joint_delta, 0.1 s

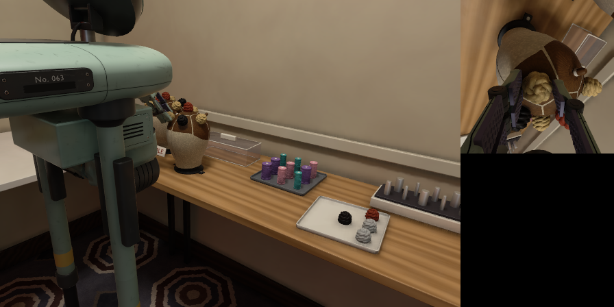R joints -100 87 50 110 74 93 51, 602 281 235, 55 -19 -82, 79 44 43, 38. Torso joints 580. Base. Camera -214 -633 518, 75 56 -34, 61 -79 3

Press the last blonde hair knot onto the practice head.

R508493515508514489494491 B500500501
